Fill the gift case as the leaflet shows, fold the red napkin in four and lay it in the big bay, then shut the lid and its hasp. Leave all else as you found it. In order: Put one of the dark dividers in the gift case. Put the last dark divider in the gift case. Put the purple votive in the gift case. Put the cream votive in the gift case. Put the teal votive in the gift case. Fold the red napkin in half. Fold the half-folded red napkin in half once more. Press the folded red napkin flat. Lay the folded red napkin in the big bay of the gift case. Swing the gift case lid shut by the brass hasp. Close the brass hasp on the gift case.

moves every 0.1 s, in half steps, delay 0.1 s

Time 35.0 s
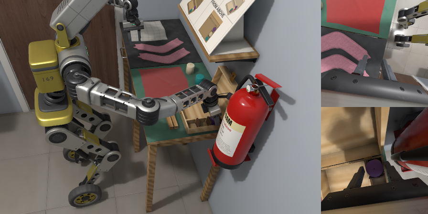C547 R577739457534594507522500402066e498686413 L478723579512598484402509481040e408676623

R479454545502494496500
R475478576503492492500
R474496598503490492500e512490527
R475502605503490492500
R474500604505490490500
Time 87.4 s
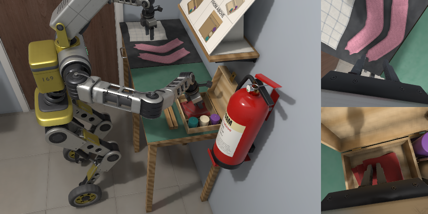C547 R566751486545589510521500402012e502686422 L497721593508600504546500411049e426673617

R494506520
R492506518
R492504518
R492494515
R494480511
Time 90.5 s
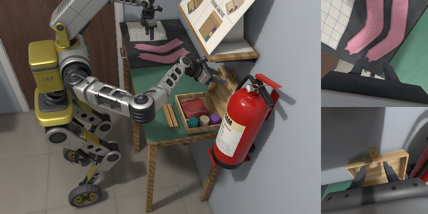C547 R583695480592535520522500402050e494677407 L498721594508600504546500411049e426673617

R511484500502500490500
R503496500
hold
hold
R514506503500500500497
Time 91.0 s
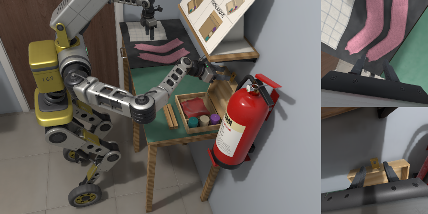C547 R585693480593531520522500402050e495677407 L498721594508600504546500411049e426673617

R528510507
R538514508
R544514508500500500497
R538512508
R528510507
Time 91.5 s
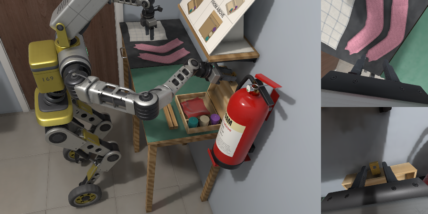C547 R595696482593531520522500402044e498679414 L498721594508600504546500411049e426673617

hold
R503502500
R500500500
R500500500500500500478
hold
hold
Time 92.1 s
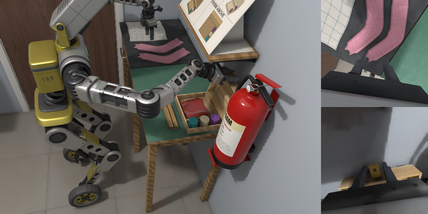C547 R596697482593531520522500402026e499679415 L498721594508600504546500411049e426673617

hold
hold
R500500500500500500495
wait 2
R483496497498500504500
R462492492500500508500
R437492485497500514500
R417494482495500518500
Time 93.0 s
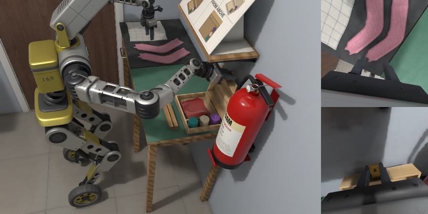C547 R590696481592535520522500402026e496677411 L498721594508600504546500411049e426673617

R406504479497500520500e469480452
R403512479495500521500
R403524479495500524500
R406534479496500523500
R410546480496500523500
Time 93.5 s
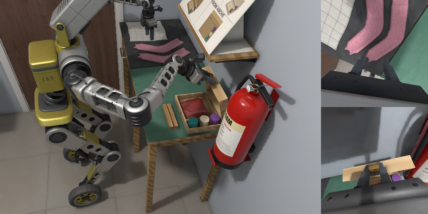C547 R562701475583553518522500402026e488675398 L498721594508600504546500411049e426673617

R416558480495500524507
R421568483495500524505
R428576485495500524500
R438584487495500524500
R447590487495500524500e493514493
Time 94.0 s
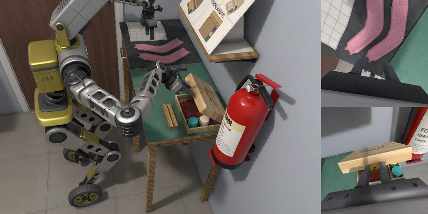C547 R541719470570569516522500402026e483679392 L497721594508600504546500411049e426673617

R459592492495500521500e500510500
R471586492495500521500e505516506
R482570495497500517500e506516503
R492552497497500511500
R496538498497500508500
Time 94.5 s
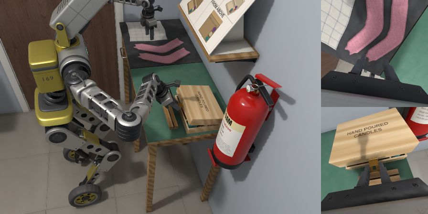C547 R533739468559580513522500402026e483683392 L497721594508600504546500411049e426672617

R497528500498500507500
R500516500
hold
hold
hold
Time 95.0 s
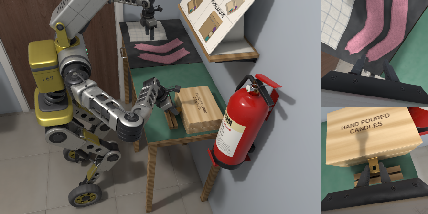C547 R533743468556582513522500402026e484684393 L498721594508600504546500411049e426673617

R503502500500500500510
R503502500500500500508
hold
hold
R501494501502500496500
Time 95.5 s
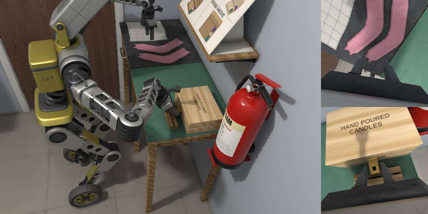C547 R533743468557582513522500402034e484684393 L498721594508600504546500411049e426673617

R504484502503500486500
R507478502505500479500
R508478503505500479500
R507484502503500483500
R503492500
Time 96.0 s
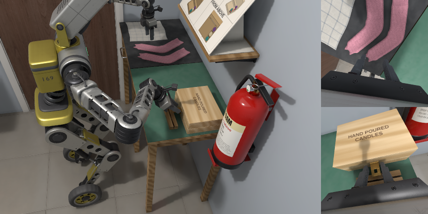C547 R535738469568571515522500402034e482685391 L498721594508600504546500411049e426673617

hold
hold
R500500500500500500474
hold
hold
hold
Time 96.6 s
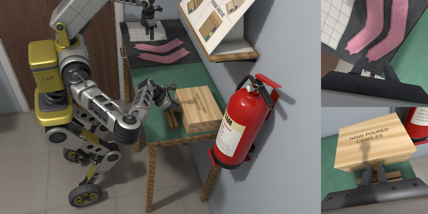C547 R535738469569571515522500402006e482685391 L498721594508600504546500411049e426673617

R499506501
R497516500
R497524500
R500528500
R504528502
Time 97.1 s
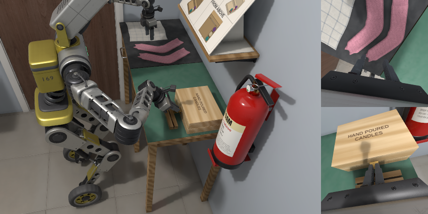C547 R535743469569571515522500402006e483687391 L498721594508600504546500411049e426672617

R508526500
R510520502
R510516502
R510508502
hold
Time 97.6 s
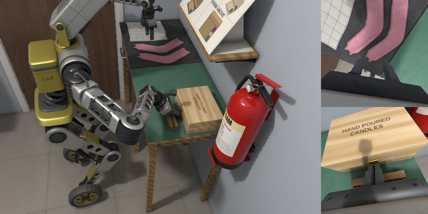C547 R536748469569571515522500402006e484688393 L498721594508600504546500411049e426673617

hold
R496490498498500507500
R486478497497500514509
R476466495495500524500
R473456495493500531520
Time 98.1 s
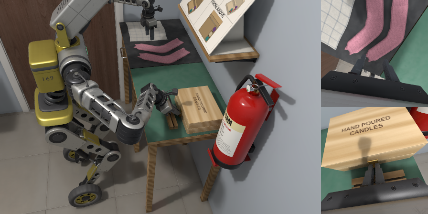C547 R534745469563576514522500402015e484685392 L498721594508600504546500411049e426673617

R473450495493500531500e501464504
R473446495493500531519
R475442494492500532500
R475442496492500532519
R475444496493500531500
